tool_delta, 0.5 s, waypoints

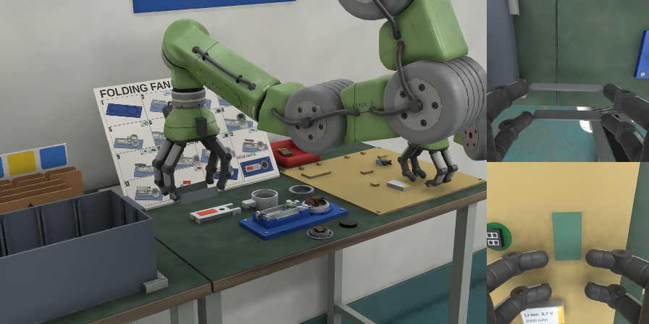R 425 533 1441, 0 100 0, 57 0 -82, 33, tips 18 -25 131, 18 24 131, -18 24 131, -18 -24 131. L -101 396 1092, 0 100 0, 84 0 55, 75, tips 18 43 146, 18 -48 146, -18 -46 146, -18 46 146. Base. Camera 1327, -1 31 95, 100 3 0

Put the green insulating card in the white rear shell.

R502501512500500500499t500502500i500500500m500500500r500500500 L501500500501500500485t500496500i500505500m500503500r500497500 B500500500
